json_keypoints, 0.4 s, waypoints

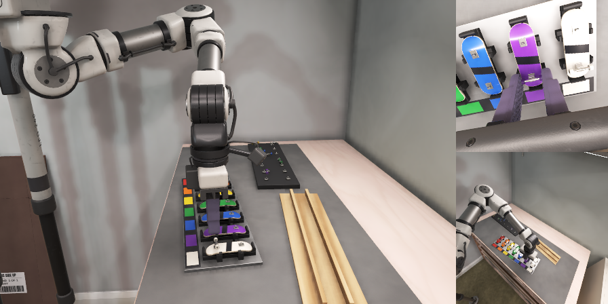R 550 -184 49, 0 -1 -100, -1 -100 1, 24. Base. Camera 500 -749 375, 13 94 -31, 99 -15 -2
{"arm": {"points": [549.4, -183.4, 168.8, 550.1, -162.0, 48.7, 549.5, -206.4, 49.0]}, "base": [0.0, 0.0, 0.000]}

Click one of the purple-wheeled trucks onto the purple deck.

{"arm": {"points": [549.5, -183.4, 168.9, 550.2, -156.9, 48.7, 549.5, -211.4, 49.0]}, "base": [-0.1, -0.3, 0.000]}
